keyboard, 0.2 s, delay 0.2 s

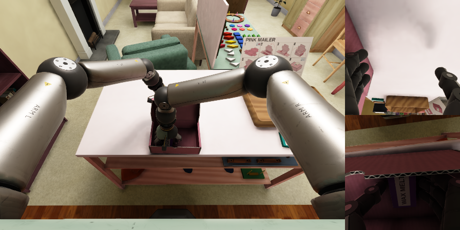R -23 661 348, 0 100 2, -100 0 3, 53, tips 0 -36 145, 23 34 147, 0 34 147, -23 35 146. L 12 620 533, 46 89 0, 2 -1 100, 109, tips 0 64 145, 23 -63 147, 0 -63 147, -23 -63 147. Base. Head 0 52. Camera 1483, 0 79 62, 100 0 0

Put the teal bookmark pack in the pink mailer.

R> z23
